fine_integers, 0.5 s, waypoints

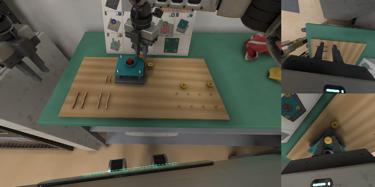R 513 -53 79, 1 0 -100, -63 -78 0, 23. L 398 276 127, 0 0 -100, 97 -25 0, 28. Base. Head -6 56. Camera 111 -8 391, 56 -6 -83, -11 -99 0
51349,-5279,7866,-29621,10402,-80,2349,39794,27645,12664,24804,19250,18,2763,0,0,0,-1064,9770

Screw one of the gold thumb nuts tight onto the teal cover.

51356,-5272,7960,-19519,24597,-17,41,39792,27645,12663,24810,19247,15,2705,-1,0,-3,-1068,9766
